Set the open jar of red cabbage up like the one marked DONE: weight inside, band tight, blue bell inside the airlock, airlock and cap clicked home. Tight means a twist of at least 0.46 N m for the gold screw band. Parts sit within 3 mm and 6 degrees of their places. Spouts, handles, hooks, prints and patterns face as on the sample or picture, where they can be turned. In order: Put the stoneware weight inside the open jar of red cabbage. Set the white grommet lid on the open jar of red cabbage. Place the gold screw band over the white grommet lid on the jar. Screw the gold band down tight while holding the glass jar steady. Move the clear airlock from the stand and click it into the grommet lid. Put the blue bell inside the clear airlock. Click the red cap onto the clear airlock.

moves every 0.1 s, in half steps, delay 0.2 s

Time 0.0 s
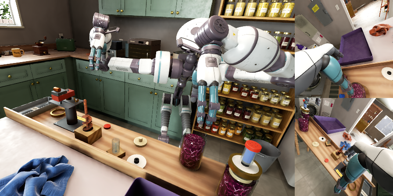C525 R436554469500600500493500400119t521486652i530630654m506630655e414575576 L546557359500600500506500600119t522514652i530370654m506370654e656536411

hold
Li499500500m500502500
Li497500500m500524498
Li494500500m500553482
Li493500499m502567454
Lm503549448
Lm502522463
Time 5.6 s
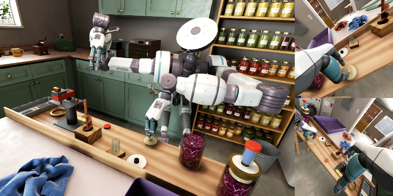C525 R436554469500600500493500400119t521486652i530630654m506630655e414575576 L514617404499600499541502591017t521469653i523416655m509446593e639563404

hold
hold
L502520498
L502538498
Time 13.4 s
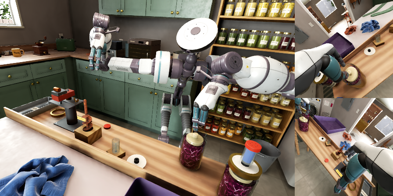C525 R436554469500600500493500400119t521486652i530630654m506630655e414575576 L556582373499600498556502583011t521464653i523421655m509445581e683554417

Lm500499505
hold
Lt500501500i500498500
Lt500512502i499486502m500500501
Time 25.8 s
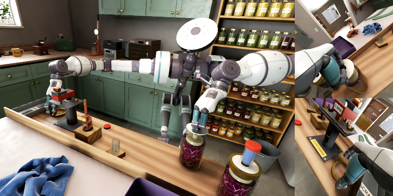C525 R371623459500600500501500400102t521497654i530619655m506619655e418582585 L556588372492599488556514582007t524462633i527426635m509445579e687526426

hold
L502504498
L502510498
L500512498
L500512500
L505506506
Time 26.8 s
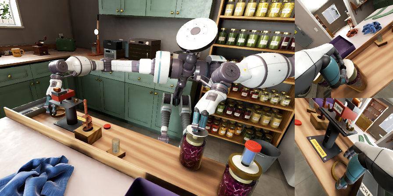C525 R371623459500600500501500400102t521497654i530619655m506619655e418582585 L557590373493599489556514582007t524462633i527426635m509445579e688528426

L498508496511500491500
L498506496509500493500
L498504496506500495500
hold
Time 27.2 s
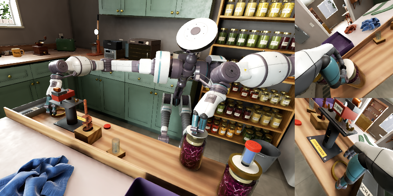C525 R371623459500600500501500400102t521497654i530619655m506619655e418582585 L557592373498600497556504583006t524462633i527426634m509445579e685527425

hold
hold
R498520502 Lt501496499i500504499
R494538503 L500498500t500499500i500501500
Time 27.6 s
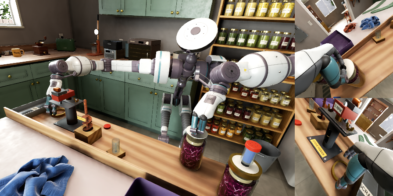C525 R371623459500600500501500400102t521497654i530619655m506619655e418582585 L557592373499600498556502583006t524462633i527426634m509445579e684526424

R494540503 Lt500501500i500499500
R498530500
R500516500 L500498500t500501499i500499499
L500496500
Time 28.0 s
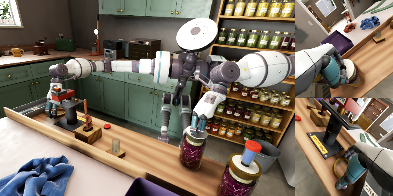C525 R370630459500600500501500400102t521497654i530619655m506619655e419583585 L557592373499600498556502583009t524464633i527425635m509445579e684526424

L500486500t500505500i499495500m500500501e503488506
Rt501505501i500496501m500498500 L500472498t501508500i499490500m500501506e501482508
Rt501511501i500492501m500496500 L500456498t501506501m500500507e497478508
Rt501514501i500491501m500495500 L498452500t500501501i499496501m500500507e499480508
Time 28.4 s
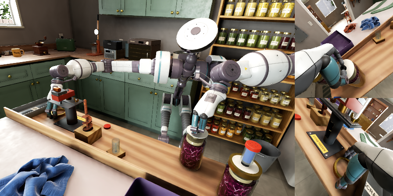C525 R370631459500600499501499400102t521497654i530619655m506619654e419583585 L557590373499600498556502583013t524467633i527422634m509445579e684526425

L498468500t500497501m500500507e499484506
Rt500508500i500499500m500499500 L500488500t500497500m500500506
Rt500501500m500498500 L500500498m500500505
Rt500494499i500504499m500500501
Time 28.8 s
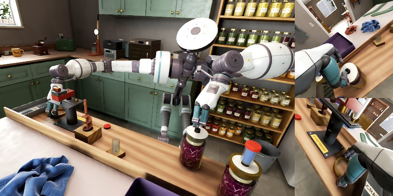C525 R370630460500600500501500400088t521505654i530611656m506615654e419583585 L557582373499600498556502583019t524469634i525415635m509445589e683522426

Ri500504499
Rt500493499i500506499m500505500
R500504500t500503500i500498500m500499500
R500502498t500511501i500492501m500497500
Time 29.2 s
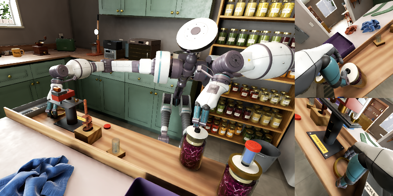C525 R370631459500600500501500400093t521500654i530615655m506613655e419583585 L557582373499600498556502583017t524468633i525415635m509445592e683521426

R500500498t501519501i500487501m500493500
Rt501519500i500489500m500493499
Rt501517500i500490500m500494500
Ri500489500m500494500
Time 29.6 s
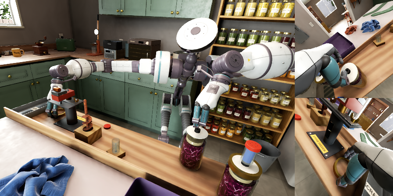C525 R370630459500600500501500400084t521506654i530610656m506610654e419583585 L557582373499600498556502583017t524468633i525415635m509445592e683521426

Rt501517500i499488500
hold
hold
hold
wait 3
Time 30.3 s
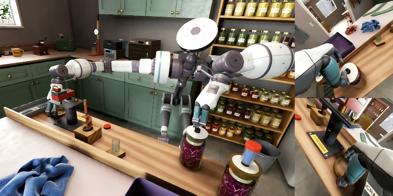C525 R370630459500600500502500400082t522507654i530609655m506609654e419583585 L557582373499600498556502583017t524468633i525415635m509445592e683521426

hold
Lt500501501i500498502m500500501
Lt500507509i499489512m499499514
Lt500522519i501473519m498483542
Lt501537518i502464515m497455556
Rt500517499 Lt501533510i505469505m498429544
Lt497523500i504485500m499449521
Lt496511498i503493499m500470503
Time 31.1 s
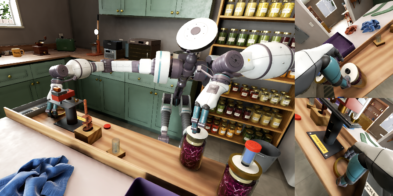C525 R370630459500600500501500400082t522507654i530609655m506609654e419583585 L557582373499600498556502583060t525489652i525388655m507430634e683521426

Lm500487499
Lt499503499
Lm500495500
hold
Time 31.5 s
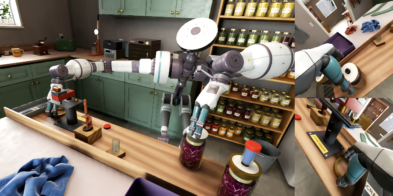C525 R370630459500600500501500400082t521507653i530609655m506609654e419583585 L557582373499600498556502583119t521513652i530371654m506375654e683521426

hold
hold
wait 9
R500474498 L516486500507494511500t500495501i500501500m500501500
R500444500 L532472501514488521500t500492502i500504501m500504500
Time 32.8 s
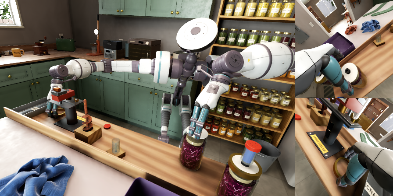C525 R370630459500600500501500400082t521507653i530609655m506609654e419583585 L557582373499600498556502583119t521514652i530372654m506370654e683521426

R502412500e493484491 L546466501517482526500i500504500m500505500
R502396502e491480487 L547468503517482528500i500500499m500505500
R500388500e488484479 L547478503515482531500t500499500i500497498m500505500
R498388500e488484477 L545488503515482531500i500496498
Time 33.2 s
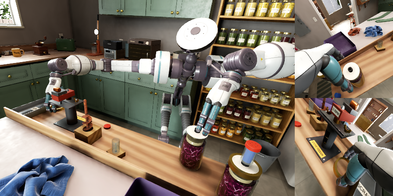C525 R370617459500600500501500400082t521507653i530609655m506609655e418582584 L563577373485599506548502588109t522507653i530380656m506374654e692525430

R500386500e485482471 L543502503515482531500i500494498m500502500
R502384500e485480469 L540514502513482531500t500496500m500501500
R506388497502496500500e482482460 L536530502513482531500t499500500i500491498
R515388492500490500500e481482456 L528534501512482533500t500501500i501495498
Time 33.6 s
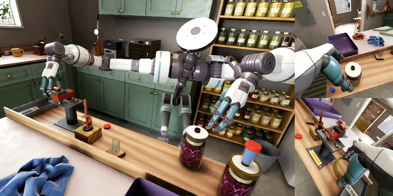C525 R370594459500600499501499400082t521507653i530609655m506609655e416578580 L571575374462592513536501593106t522506653i529382657m506378654e706532437

R533398484500486500500e481480452 L522542502510480533500
R552408476500482500500 L518542502508480533500
R573428466500478500500 L515542504508482533500i500497498
R588450458498476500500 L512546503508482533500i500496498
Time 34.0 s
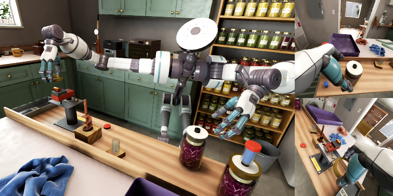C525 R375571457500600499509499400082t521507653i530609655m506609655e412575571 L576581374440579513522501598107t521506653i530381657m506378654e717543444

R598476453498476500500 L510546503506482534500t500499500i500492498
R602492453498476498500e494490479 L508548503504482534500t500492501i500495498m500502500e525564524
R604502453498474498500e494488479 L506548503502482534500t500486502i499500500m500505500e520572522
R604506453498474498500e493490475 L506550503502482534500t500484502i500507501m500505500e516578520
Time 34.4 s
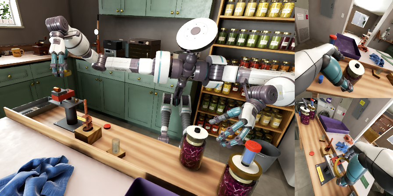C525 R394562448500600498525498403082t521507653i530609655m505609655e409573563 L577590375422562507509500600107t522506653i530379656m506378654e724555450

R596506456498476496500e493492473 L504550504501482532500t500507499i500500499m500498500e512584519
R588506458498476496500 L502550504501484528500i501495498e510588519
R586506459498476496500 L500544504499486524500i500495498e504586518
R594506456498474496500 L500542502498490520500
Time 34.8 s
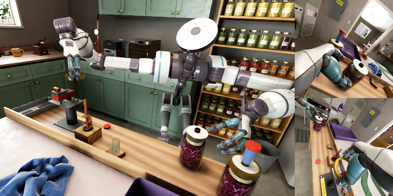C525 R415562439501600496542496409082t521507653i530609655m505609655e408570557 L578600375409542497496500600097t522498655i530381656m506381654e728571454

R602506453498472498500 L502532500500494514500m500499500
R604506453498470498500
R604504453498470496500 L500504498500498502500
R602506453498470496500 L498500500
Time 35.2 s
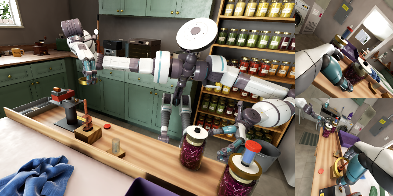C525 R435564429503600496559495419082t521507653i530609655m505609655e406568549 L578607375405531491490500600108t522506653i530378655m506378654e728586458

R602506453498470496500
R604506453498470496500
R603504451498472496500
R601504451498472496500e503478417
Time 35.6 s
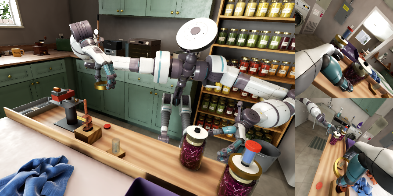C525 R457565419505600495575493434082t521507653i530609655m505609655e405563535 L578607375405531490490500599108t522506653i530378654m506378654e728587458

R602504453498470496500e509482411
R601506451498470496500e512486406
R601504451498472496500
R603506451500472496500
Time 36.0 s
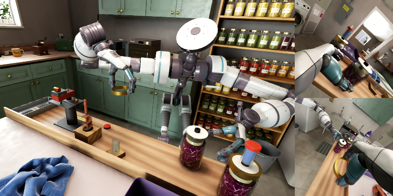C525 R479566409508600495587491452082t521507653i530609655m505609655e406558517 L578607375405531490490500599108t522506653i530378654m506378654e728588458

R604506453500472496500
R604504453498472496500
R602504453498474496500e538488401
R602504453498476498500e545492397
